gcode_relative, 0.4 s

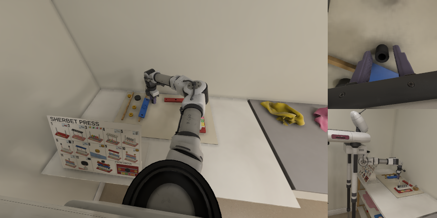R 847 167 833, 1 0 -100, -75 -66 -1, 39. Base. Head 7 50. Camera 247 9 1462, 64 8 -77, 12 -99 0

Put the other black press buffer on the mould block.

G91 G1 X0.0 Y0.0 Z0.0 A0.0 B0.0 C0.0 S0.0
